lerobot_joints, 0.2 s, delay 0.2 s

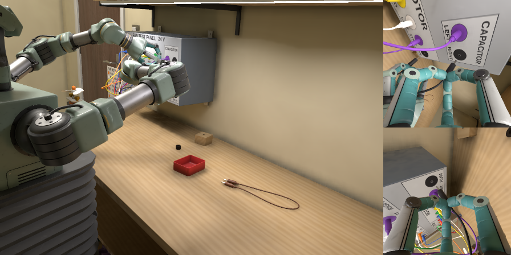R joints 107 11 -100 89 -154 78 104, 688 47 221, 84 16 -51, -50 60 -62, 0, tips 0 -6 131, 9 3 133, -9 3 133. L joints 111 30 -84 84 -120 63 44, 696 61 360, 75 -44 -49, 61 19 77, 1, tips 0 6 130, 9 -4 133, -9 -4 133. Torso joints 239. Base. Camera -334 -864 533, 77 56 -31, 60 -80 5
{"right_j1.pos": 107.1, "right_j2.pos": 10.7, "right_j3.pos": -99.8, "right_j4.pos": 89.4, "right_j5.pos": -154.1, "right_j6.pos": 77.6, "right_j7.pos": 104.0, "right_grip.pos": 0, "right_thumb_x.pos": 0.0, "right_thumb_y.pos": -6.2, "right_thumb_z.pos": 131.0, "right_index_x.pos": 8.6, "right_index_y.pos": 3.3, "right_index_z.pos": 133.4, "right_middle_x.pos": -8.6, "right_middle_y.pos": 3.3, "right_middle_z.pos": 133.3, "left_j1.pos": 111.3, "left_j2.pos": 29.6, "left_j3.pos": -84.4, "left_j4.pos": 83.9, "left_j5.pos": -119.5, "left_j6.pos": 63.0, "left_j7.pos": 44.0, "left_grip.pos": 1, "left_thumb_x.pos": 0.0, "left_thumb_y.pos": 6.2, "left_thumb_z.pos": 129.7, "left_index_x.pos": 9.4, "left_index_y.pos": -4.1, "left_index_z.pos": 132.5, "left_middle_x.pos": -8.7, "left_middle_y.pos": -3.8, "left_middle_z.pos": 132.7, "t1.pos": 238.9, "forward.pos": 0.0, "left.pos": 0.0, "turn_left.pos": 0.0}

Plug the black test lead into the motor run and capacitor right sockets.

{"right_j1.pos": 106.4, "right_j2.pos": 10.7, "right_j3.pos": -99.4, "right_j4.pos": 87.3, "right_j5.pos": -153.6, "right_j6.pos": 76.1, "right_j7.pos": 102.7, "right_grip.pos": 0, "right_thumb_x.pos": 0.0, "right_thumb_y.pos": 0.1, "right_thumb_z.pos": 126.4, "right_index_x.pos": -5.5, "right_index_y.pos": -3.2, "right_index_z.pos": 121.6, "right_middle_x.pos": 6.2, "right_middle_y.pos": -3.2, "right_middle_z.pos": 121.3, "left_j1.pos": 110.9, "left_j2.pos": 28.5, "left_j3.pos": -84.3, "left_j4.pos": 81.4, "left_j5.pos": -119.1, "left_j6.pos": 62.4, "left_j7.pos": 42.7, "left_grip.pos": 0, "left_thumb_x.pos": 0.0, "left_thumb_y.pos": 1.0, "left_thumb_z.pos": 125.7, "left_index_x.pos": -4.5, "left_index_y.pos": 2.0, "left_index_z.pos": 121.4, "left_middle_x.pos": 5.5, "left_middle_y.pos": 3.4, "left_middle_z.pos": 121.1, "t1.pos": 238.8, "forward.pos": 0.0, "left.pos": 0.1, "turn_left.pos": 0.0}
